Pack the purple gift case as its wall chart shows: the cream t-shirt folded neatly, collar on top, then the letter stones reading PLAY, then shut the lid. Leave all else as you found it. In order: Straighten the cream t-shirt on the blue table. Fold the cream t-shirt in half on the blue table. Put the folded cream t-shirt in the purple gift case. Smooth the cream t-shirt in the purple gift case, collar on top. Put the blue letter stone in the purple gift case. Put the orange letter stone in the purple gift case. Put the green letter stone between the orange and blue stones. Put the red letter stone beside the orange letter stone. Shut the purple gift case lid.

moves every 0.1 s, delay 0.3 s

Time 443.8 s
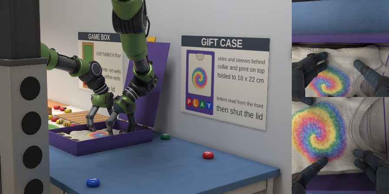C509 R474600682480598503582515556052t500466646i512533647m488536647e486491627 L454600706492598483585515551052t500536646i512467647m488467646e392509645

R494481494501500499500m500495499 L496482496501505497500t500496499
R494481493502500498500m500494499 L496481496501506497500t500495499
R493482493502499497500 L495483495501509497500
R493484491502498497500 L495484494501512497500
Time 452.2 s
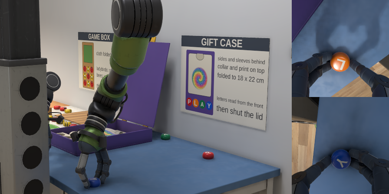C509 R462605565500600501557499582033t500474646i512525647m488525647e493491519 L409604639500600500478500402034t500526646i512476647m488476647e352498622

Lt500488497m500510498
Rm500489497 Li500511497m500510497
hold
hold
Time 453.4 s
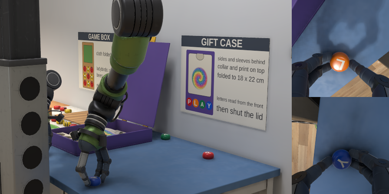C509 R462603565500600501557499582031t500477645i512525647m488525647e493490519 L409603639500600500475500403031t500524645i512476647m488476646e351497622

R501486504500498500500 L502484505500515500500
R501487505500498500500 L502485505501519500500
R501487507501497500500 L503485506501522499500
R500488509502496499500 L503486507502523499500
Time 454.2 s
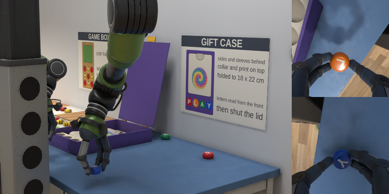C509 R462596567500600501554499584031t500477645i512525647m488525647e491488515 L410593641501600501448501415031t500524645i512476647m488476646e349497626

R500490519502496500500 L504492511502524500500
R499491519502495499500 L504493511502523500500
R499492520502495499500 L505496512501523500500
R499493519502495499500 L506497512501523500500
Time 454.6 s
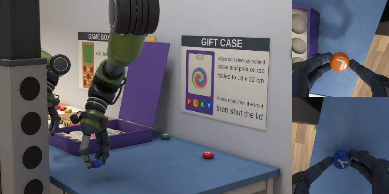C509 R462592572500600504549496587031t500477645i512525647m488525647e491489516 L412588644502600502425503433031t500524645i512476647m488476646e349498630

R500495519502496499500 L507499513501523500500
R500496519502496499500 L507499514501524500500
R499497518502496499500t500512496i500487496m500488496 L507500516501524501500
R498497518502496500500 L508500517502524501500
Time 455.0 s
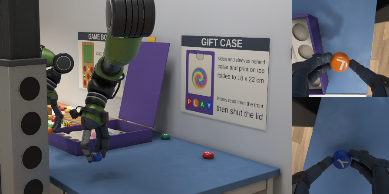C509 R462590578501600506544494589031t500477645i512525647m488525647e490491518 L413587648503600503411504455031t500524645i512476647m488476646e350499632

R498498518502496500500 L509500519502523501500
R499498518502496500500 L510500519502523501500
R498498518502496499500 L510500520501523501500
R498498519502496499500 L510500519501524501500
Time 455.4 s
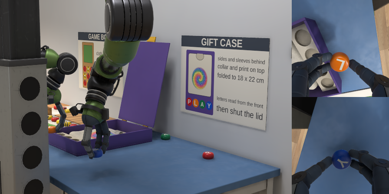C509 R462589584501600508540492591031t500476645i512524647m488525646e488493521 L415587652503600503402504480031t500524645i512476647m488476646e353500634

R498499519501496499500 L510499519501524501500
R498499520501496499500 L509499518501524501500
R497499520501496499500 L509499518501523500500
R497499519502496499500 L508500517501523500500
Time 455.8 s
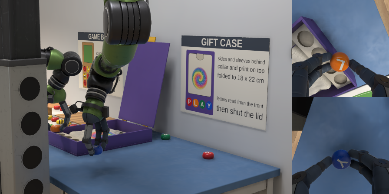C509 R461588590501599511536490593031t500476645i512524647m488524646e487495524 L419587659503600503400503505031t500524645i512476647m488476646e356502634

R497499520502495499500 L508501516501521501500
R497499519502496499500 L507502514500519502500
R497499519502496500500 L506504513500517502500
R498499517501497500500 L505506512499516503500
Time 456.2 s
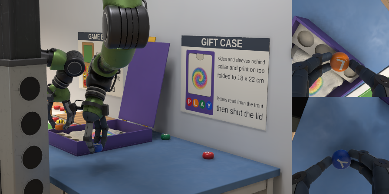C509 R461588596502599512532488594031t500476645i512524647m488524646e486498529 L422587664504600503405503531031t500524645i512476647m488476646e358503634

R498499515501497500500 L505507510499515502500
R498500513501497499500 L505507509499513502500
R498500510 L503506506499510502500
R498500508 L502504505500507501500
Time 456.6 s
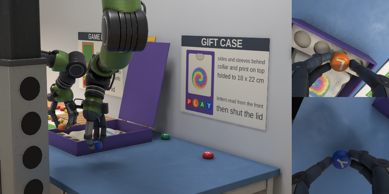C509 R460588602502599514528486595031t500476645i512524647m488524646e485500533 L424588669502600502413501550031t500524645i512476647m488476646e360503634

hold
hold
hold
hold
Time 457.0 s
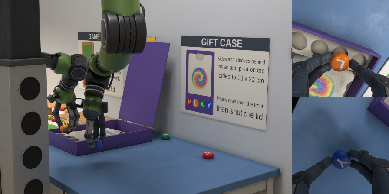C509 R459588606502599515525485596031t500476645i512524647m488524646e485502536 L425590671500600500420500559031t500524645i512476647m488476646e363504635

hold
hold
L500500499
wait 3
L499502499
L500504498
L500507497
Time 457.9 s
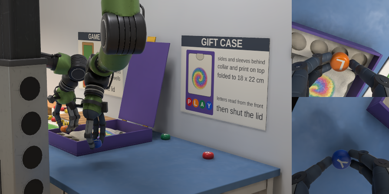C509 R459588607502599515525485596031t500476645i512524647m488524646e485502537 L425590671500600501421500561031t500524645i512476647m488476646e363504635

L501509497
L500510498
L500511499
L500510499
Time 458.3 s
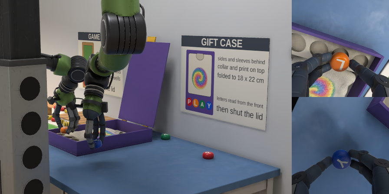C509 R459588607502599515525485596031t500476645i512524647m488524646e485502537 L425592671500600501421499561031t500524645i512476647m488476646e363504635

L500508499
hold
hold
L499501500
